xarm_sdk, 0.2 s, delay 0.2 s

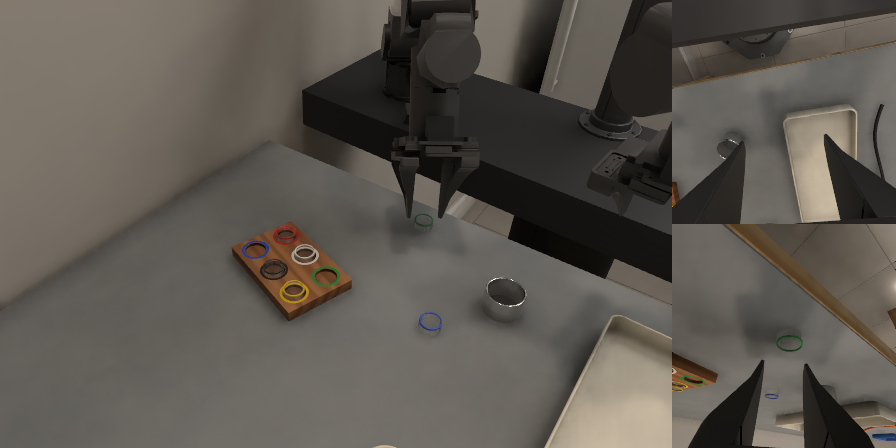R 280 -119 37, 42 34 -84, -63 78 0, 37. L 268 133 141, 4 -1 -100, 4 100 -1, 75. Camera 790 143 480, -60 -48 -64, -63 78 1
right.set_servo_cartesian([280.1, -119.1, 36.6, -179.8, 32.5, -140.9])
right.set_gripper_position(424)
left.set_servo_cartesian([268.1, 133.2, 141.2, -179.5, 2.1, 177.5])
left.set_gripper_position(850)

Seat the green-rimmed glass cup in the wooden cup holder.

right.set_servo_cartesian([273.4, -121.8, 22.9, -180.5, 29.4, -140.9])
left.set_servo_cartesian([268.3, 133.0, 141.3, -179.6, 2.1, 177.4])
